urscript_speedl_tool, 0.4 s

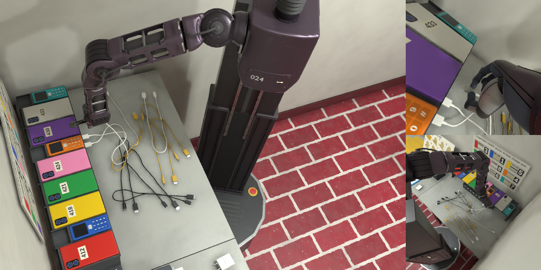R -238 1355 867, -8 100 -3, -31 1 95, 2, tips 14 28 90, 17 48 93, 5 38 53, -8 36 47, -18 35 42. Base. Camera 1450, 11 84 53, 99 -12 0

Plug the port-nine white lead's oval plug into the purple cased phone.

speedl(in_tool([-0.063, 0.066, 0.038, -0.05, 0.39, 0.18]), a=5)
rq_move(255)
set_thumb([0.000, 0.000, 0.000])
set_index([0.000, 0.000, 0.000])
set_middle([0.000, 0.000, 0.000])
set_ring([0.000, 0.000, 0.000])
set_little([0.000, 0.000, 0.000])
set_base([0.000, 0.000, 0.000])
